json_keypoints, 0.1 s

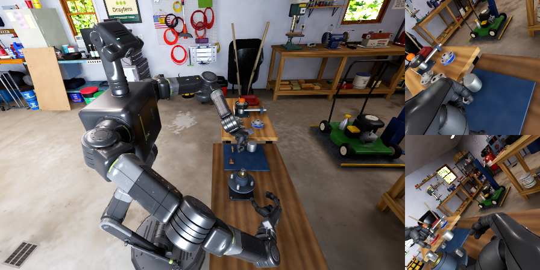R 527 -135 121, -34 92 -17, 94 35 0, 55, tips 15 12 125, 23 82 126, 7 82 125, -10 40 66, -21 40 59. L 488 203 119, 6 -6 -100, -57 -82 2, 38, tips 15 -10 125, 15 -83 126, 6 -43 74, -10 -40 66, -22 -39 59. Base. Camera 349 -615 776, -8 81 -57, 100 7 -4
{"right": {"points": [568.3, -245.9, 141.4, 492.0, -148.0, 121.0, 562.7, -121.9, 121.0], "thumb": [14.8, 11.8, 124.6], "index": [23.2, 81.8, 125.7], "middle": [6.8, 82.3, 125.3], "ring": [-9.8, 39.9, 65.8], "little": [-21.1, 39.6, 59.3]}, "left": {"points": [481.8, 210.1, 238.4, 472.2, 178.7, 119.4, 504.8, 226.3, 118.2], "thumb": [15.2, -10.3, 124.8], "index": [15.0, -82.9, 125.7], "middle": [5.7, -43.2, 73.9], "ring": [-9.8, -40.4, 65.7], "little": [-21.6, -39.2, 59.3]}, "base": [0.0, 0.0, 0.000]}

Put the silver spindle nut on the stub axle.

{"right": {"points": [568.3, -245.8, 140.9, 492.1, -147.8, 120.6, 562.5, -121.8, 120.6], "thumb": [14.8, 11.6, 124.6], "index": [23.2, 82.0, 125.7], "middle": [6.8, 82.5, 125.2], "ring": [-9.9, 39.8, 65.7], "little": [-20.9, 39.6, 59.4]}, "left": {"points": [491.2, 268.0, 207.6, 481.0, 238.7, 88.2, 507.4, 289.8, 87.2], "thumb": [15.2, -10.0, 124.8], "index": [15.1, -83.3, 125.7], "middle": [5.5, -43.3, 74.2], "ring": [-9.8, -40.7, 65.9], "little": [-21.3, -39.4, 59.7]}, "base": [0.0, 0.1, 0.000]}
